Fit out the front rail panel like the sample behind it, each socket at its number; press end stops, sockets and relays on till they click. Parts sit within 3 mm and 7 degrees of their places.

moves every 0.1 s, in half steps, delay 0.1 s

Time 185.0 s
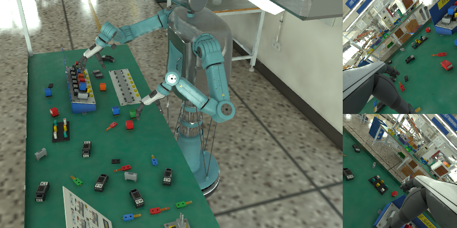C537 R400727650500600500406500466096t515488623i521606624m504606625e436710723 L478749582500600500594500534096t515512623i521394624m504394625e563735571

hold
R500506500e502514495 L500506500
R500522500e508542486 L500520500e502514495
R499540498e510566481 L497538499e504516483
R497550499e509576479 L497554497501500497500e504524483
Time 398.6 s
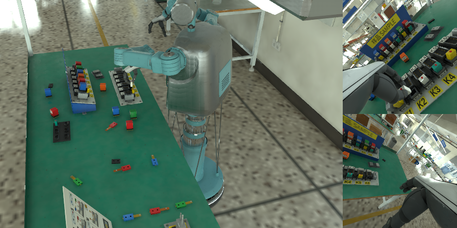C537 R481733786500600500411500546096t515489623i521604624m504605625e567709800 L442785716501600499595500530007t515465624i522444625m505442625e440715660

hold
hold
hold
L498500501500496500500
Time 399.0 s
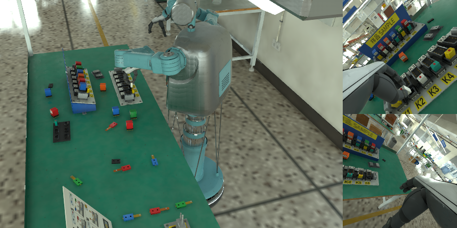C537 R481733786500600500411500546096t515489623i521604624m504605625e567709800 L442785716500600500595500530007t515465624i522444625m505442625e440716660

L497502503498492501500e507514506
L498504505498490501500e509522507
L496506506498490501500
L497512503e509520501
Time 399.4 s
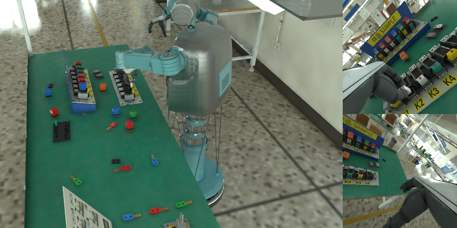C537 R481733786500600500411500546096t515489623i521604624m504605625e567710800 L442786717500600499594500535007t515465624i522444625m505442625e441718661

L498518501e507526497
L500518500e507526495
L500516500e505522496
L500514500e505518496
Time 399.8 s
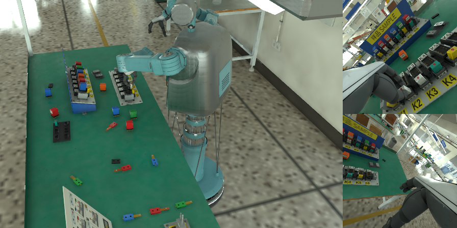C537 R481733786500600500411500546096t515489623i521604624m504605625e567710800 L441789717500600498593500537007t515465624i522444625m505442625e443723661

L500510500e505516496
L500506500t503489497m500505498e505516496
L500504500e502514495
hold
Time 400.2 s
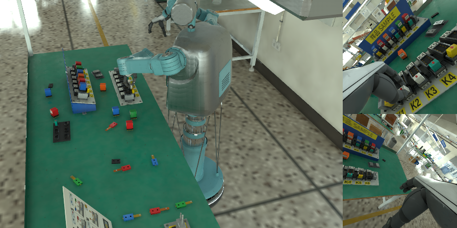C537 R481733786500600500411500546096t515489623i521604624m504605625e567710800 L441791717500600498593501537007t516465624i522444625m505442625e444727660

hold
L500504500
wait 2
L500502500t501494499i499504499m500502499
Lt500499500i500501500m500501500e503510497
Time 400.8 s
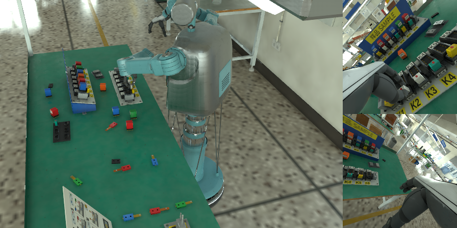C537 R481733786500600500411500546096t515489623i521604624m504605625e567710800 L441791717500600498593501537008t516466624i522444626m505442625e444727660

Lt500501500i500499500m500499500
L500502500t500502500i500498500m500498500
Lt500502500i500498500m500497500
L500500500t500503500i500497500m500497500
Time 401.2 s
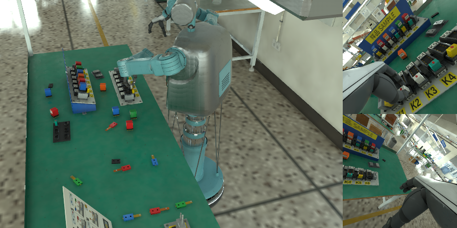C537 R481733786500600500411500546096t515489623i521604624m504605625e567710800 L441791717500600498593501537012t516468624i522441626m505440625e444728659

Lt500508500i500489500m500491500
Lt500513500i500483499m500487500
Lt500517500i500481500m500483500
L500494500i500486500m500486500
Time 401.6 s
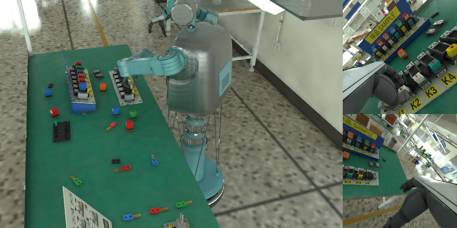C537 R481733786500600500411500546096t515489623i521604624m504605625e567710800 L441791717500600498593501537032t516477625i522429625m504430625e444728659

L500474500
L501448497
L502422493499502498500e473438497
L498404484e464402494
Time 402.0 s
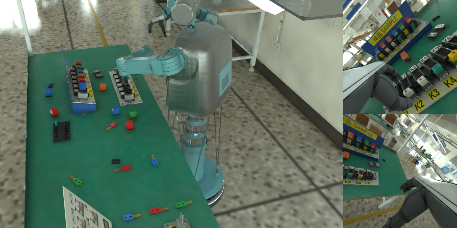C537 R481733786500600500411500546096t515489623i521604624m504605625e567710800 L441784716500600498593500536053t516487624i522419626m504419625e443726659

L493394464500502500500e461380481
L485394442500502500500e461366459
L472408419e462368433
L458430405499502498500e462412405
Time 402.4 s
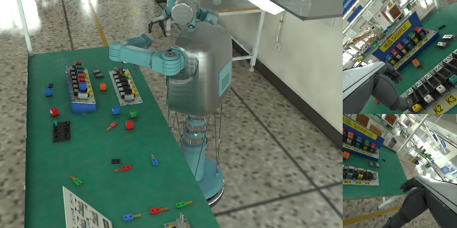C537 R481733786500600500411500546096t515489623i521604624m504605625e567709800 L439762708500600499594500534053t516487624i522419626m504419625e435702654

L443452398
L431470396497502499500
L423486396497504499500
L416496401
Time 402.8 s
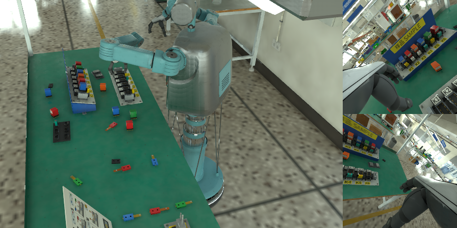C537 R481733786500600500411500545096t515489623i521604624m504605625e567709800 L424752684501600499595500532053t516487624i522419626m504419625e426690624

L411506405500502500500e503498382
L407512411501502502500e511500391
L405516416501504502500e516510400
L403520417e519516414
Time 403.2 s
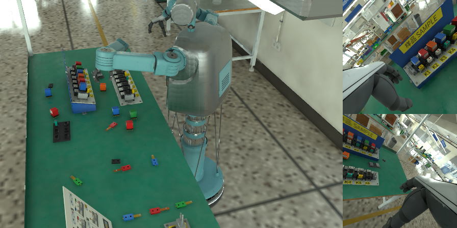C537 R481733786500600500411500546096t515489623i521604624m504605625e567710800 L405755665501600500595500530053t516487624i522419626m504419625e428690601

L402524419500502500500e520518428
L400528422500502500500e518516446
L400532426501504502500e516514458
L399538429
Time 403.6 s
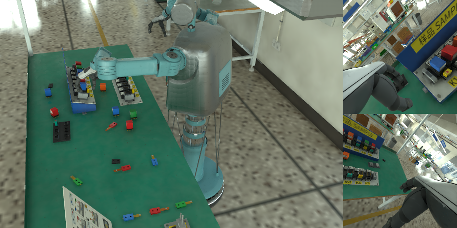C537 R481733786500600500411500546096t515489623i521604624m504605625e567709800 L384760648501600499596499528053t516487624i522419626m504419625e432694588

L398542432501502502500
L399546435501502502500
L400552439501502502500
L406556443501502502500
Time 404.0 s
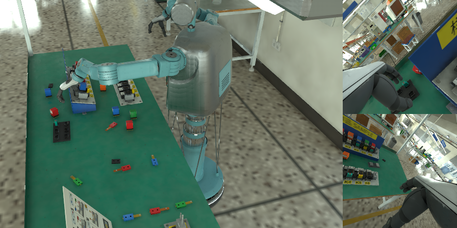C537 R481733786500600500411500546096t515489623i521604624m504605625e567709800 L362770634501600500596499527053t516487624i522419626m504419625e432699588

L420556453501502502500e487528533
L440552465501502502500
L463544480
L479534491
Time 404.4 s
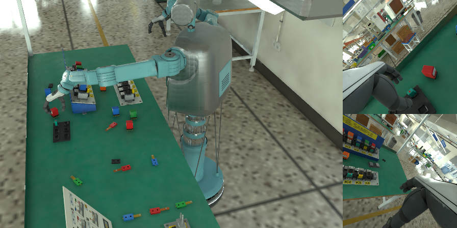C537 R481733786500600500411500546096t515489623i521604624m504605625e567710800 L349780625501600499597499525053t516487624i522419626m504419625e430704593

hold
L498506501
hold
hold
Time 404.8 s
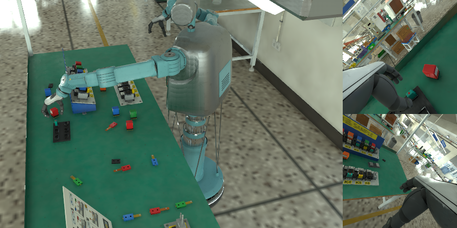C537 R481733786500600500411500546096t515489623i521604624m504605625e567710800 L348783625500600500597500525053t516487624i522419626m504419625e429707595

L500518500t500498500i499501500m500501500
L499536498501498502500t500494500i499507500m500507500
L499546498i500511500m500511500
L498544501t499495500i500505500m500505500
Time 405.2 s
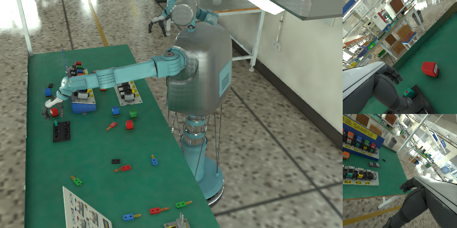C537 R481733786500600500411500546096t515489623i521604624m504605625e567710800 L348789624500600500597500526044t516483624i521424626m505424625e429710597

L498532501t499496500i500505500m500505500
L500518500t500496500
Lt500496500
L500502500i500503500
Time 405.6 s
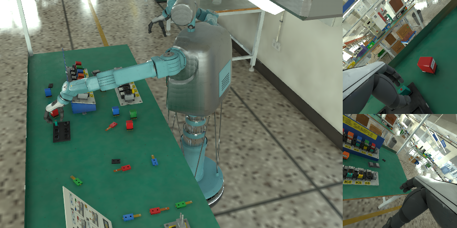C537 R481733786500600500411500546096t515489623i521604624m504605625e567710800 L347794624499600500597501526035t515479625i521429626m505429625e429713599

Lt500493499i500505499m500503499
Lt500499500i500500499m499500500
Li500499500
L502500499502498499500t500497500i500505500m500504500
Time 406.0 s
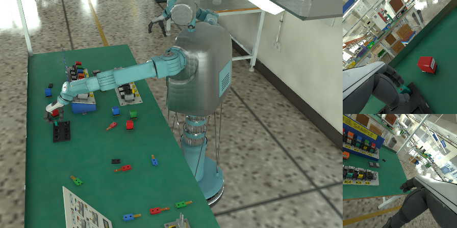C537 R481733786500600500411500546096t515489623i521604624m504605625e567710800 L347794624499600500597501526030t515476624i521431625m504430625e429713599

L501502497501498497500t500490500i500510500m500511500
L501502497499498498500t500488500i500512500m500512500
L500502500t500498500i500501500m500501500
Lt500494498i500504499m500501499
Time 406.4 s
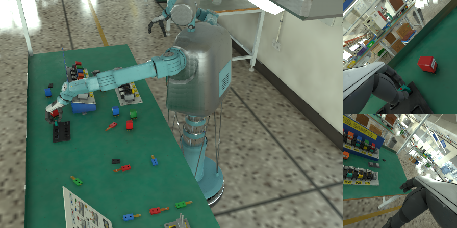C537 R481733786500600500411500546096t515489623i521604624m504605625e567710800 L348794624500600500596500527011t515467625i521441625m504440625e429713599

Lt500500499i500501500m500501500
Lt500494499i500505499m500504500
Lt501491498i500507498m500505499
Lt501488496i500508497m500505498
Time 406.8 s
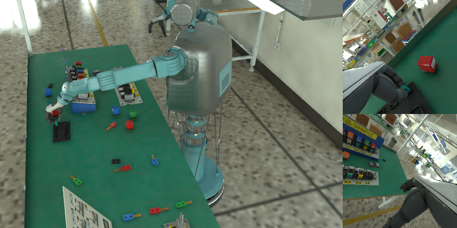C537 R481733786500600500411500546096t515489623i521604624m504605625e567710800 L348794624500600500596500527009t515466624i521442625m504440625e429713599

hold
Lt501489497
Li499508498
hold
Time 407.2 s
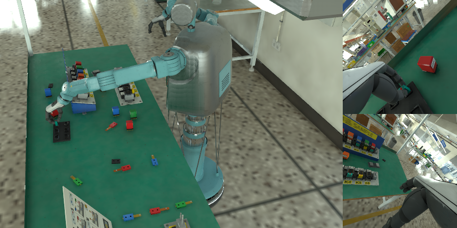C537 R481733786500600500411500546096t515489623i521604624m504605625e567710800 L348794624500600500596500527008t515464624i522442625m504441625e429713599

hold
hold
L500480500
L500454500e501468485
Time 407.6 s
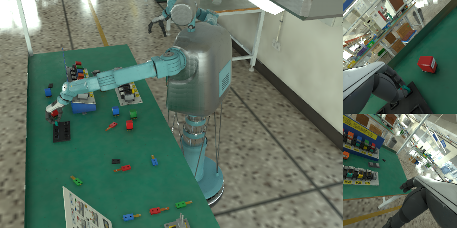C537 R481733786500600500411500546096t515489623i521604624m504605625e567710800 L348794624500600500596500527008t515464624i521442625m504441625e429713599

L500426500500496500500
L501404502500492500500
L504388505500488500500
L505376509500484500500e504442483
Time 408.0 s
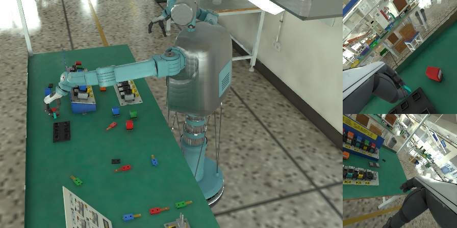C537 R481733786500600500411500546096t515489623i521604624m504605625e567710800 L348774624500600500595500532007t515464624i521442625m504441625e430703593

L509370514499482498500e504440494
L513370517499482498500e504442500
L517372523499482498500e502446510
L522376530499480498500e503444518
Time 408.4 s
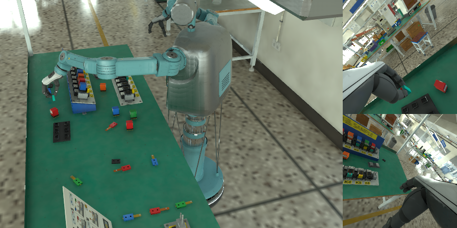C537 R481733786500600500411500546096t515489623i521604624m504605625e567710800 L351747628500600500590500544007t515464624i521442625m504441625e430691593

L529380538500480500500
L537384548498480501500
L547400563499480498500
L557422577499480498500
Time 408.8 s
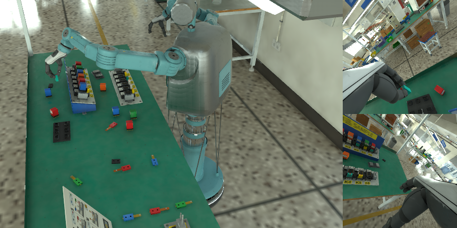C537 R481733786500600500411500546096t515489623i521604624m504605625e567710800 L358723638499600501582500557007t515464624i521442625m504441625e431680599

L565466589499482498500e496470557
L568512592499482498500e493488556
L562562579499482498500e488514549
L547594562500482500500e486532542
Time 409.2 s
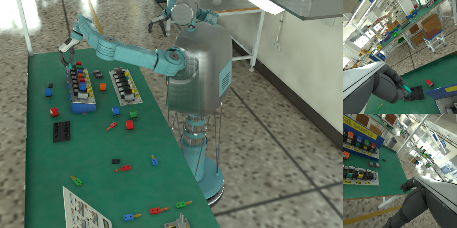C537 R481733786500600500411500546096t515489623i521604624m504605625e567710800 L372723655500600500574500568007t515464624i521442625m504441625e429678610

L530600540500486500500e485538533
L518586525500490500500
L511568513501492497500
L505546507
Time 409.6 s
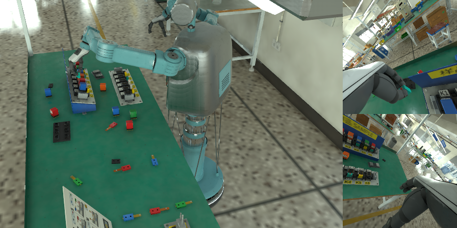C537 R481733786500600500411500546096t515489623i521604624m504605625e567710800 L377740661500600500568500573007t515464624i521442625m504441625e427684615

L501524502500498500500
hold
hold
hold
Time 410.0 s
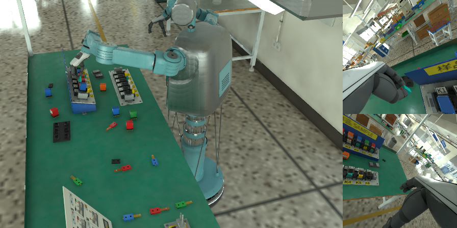C537 R481733786500600500411500546096t515489623i521604624m504605625e567710800 L377745662500600500567500574007t515464624i521442625m504441625e427687616

Li499508496m501503499 B500498497
B499493487
B498487472
L504498505 B497481458
B496475447
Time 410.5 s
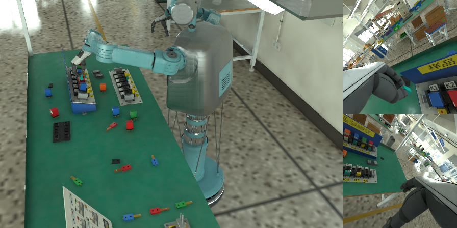C537 R490733792500600500414500551096t515489623i521604624m504605625e581710802 L379745675500600500571500570008t515464624i520442625m504441625e426687629

B495471438
B494469432
B493468429
B493467429
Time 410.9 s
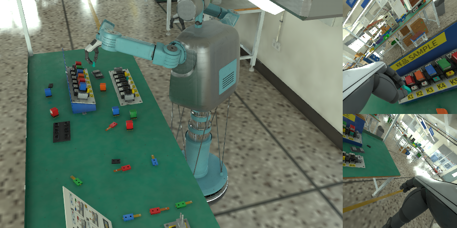C537 R525733811500600500425500567096t515489623i521604624m504605625e617710802 L393745717500600500584500555008t515464624i520442625m504441625e431687665

B494469432
B495472439
B496476448
B497482459
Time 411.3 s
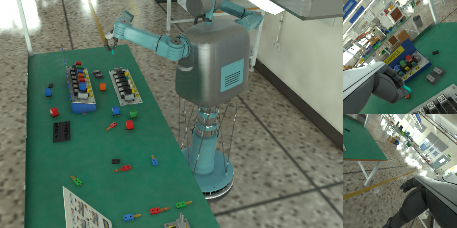C537 R564733822500600500440500580096t515489623i521604624m504605625e650710795 L416745757500600500593500537008t515464624i520442625m504441625e441687696

B498488472
B499494487
hold
hold
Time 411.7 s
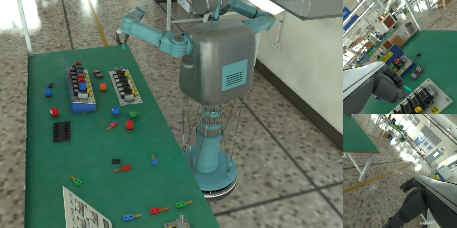C537 R578733824500600500446500584096t515489623i521604624m504605625e659710792 L425745769500600500595500530008t515464624i520443625m504441625e445687704

hold
hold
L503514501
L500532500
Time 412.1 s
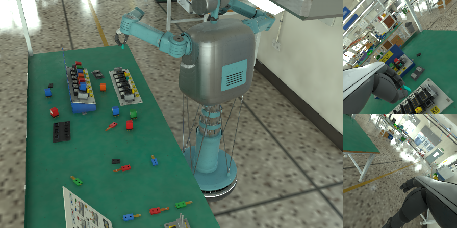C537 R577733823500600500446500584096t515489623i521604624m504605625e658710792 L425745769500600500595500531008t515464624i520443625m504441625e445687704

L500552500
L500564500
L500578500
L500586500e503536509
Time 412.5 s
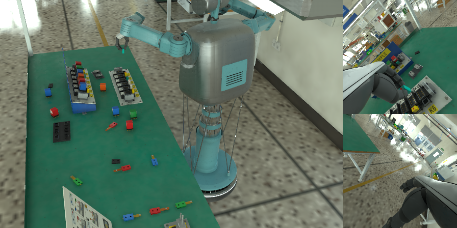C537 R577733823500600500446500584096t515489623i521604624m504605625e658710792 L425757769500600500595500531008t515464624i520442625m504441625e444694705

L501590502
L503588501
L502578499
L500564500
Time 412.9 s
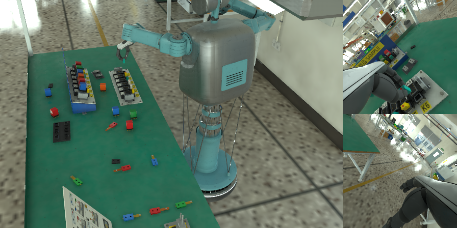C537 R577733824500600500446500584096t515489623i521604624m504605625e659709792 L425775769500600500595500531008t515464624i520442625m504441625e446703708

L500546500
L499532498
L500516500
hold
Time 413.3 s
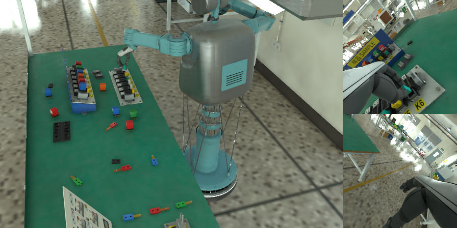C537 R577733823500600500446500584096t515489623i521604624m504605625e659709792 L425784769500600500595500531008t515464624i520442625m504441625e447707709

L500500500
Lt501488496i500507498
hold
hold
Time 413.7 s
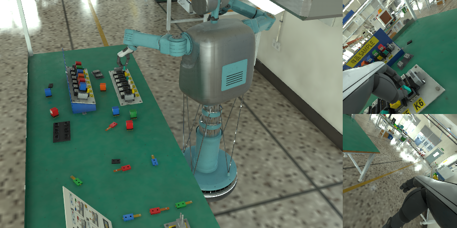C537 R577733823500600500446500584096t515489623i521604624m504605625e659709792 L425785769500600500595500531008t515464624i521442625m504441625e447708709

hold
hold
L497500499
hold
hold
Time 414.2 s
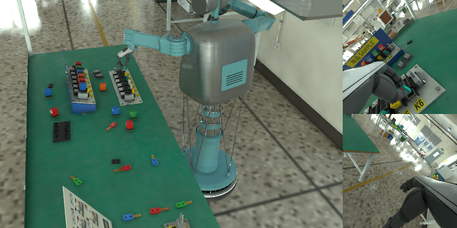C537 R577733823500600500446500584096t515489623i521604624m504605625e659709792 L425785769500600500595500530007t515464624i521442625m504441625e447708709

hold
L502504499498496501500
L504510499498492501500
L504516499498494501500
L500520500
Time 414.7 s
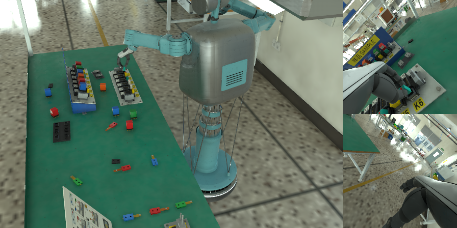C537 R577733824500600500446500584096t515489623i521604624m504605625e659709792 L425787768500600499594501534007t515464624i521442625m504441625e448709711

L498520501
L500516500
L502512499e502500506
L500510500
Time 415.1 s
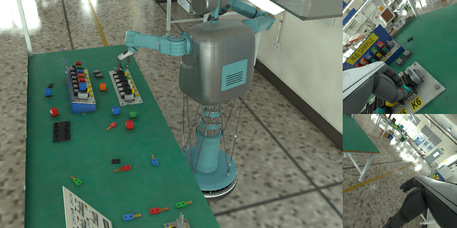C537 R577733823500600500446500584096t515489623i521604624m504605625e659710792 L425790768499600499594501534007t515464624i521442625m504441625e449711712

L500506500
L500504500
hold
hold
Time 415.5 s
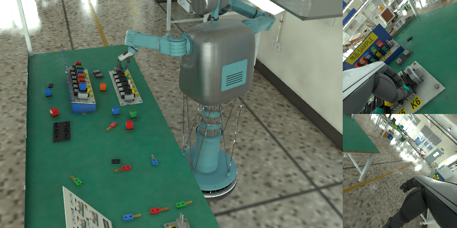C537 R577733823500600500446500584096t515489623i521604624m504605625e658710792 L425791768499600499594501534008t515464624i521442625m504440625e449711712

Lt501492497i500506498m500502499
L500500500t500497499i500502499m500501500
Lt500501500i500499500m500499500
Lt500501500i500499500m500499500
Lt500502500i500498500m500498500
Lt500502500i500498500m500497500
Lt500506500i500494500m500494500
Lt500512500i500489500m500490500
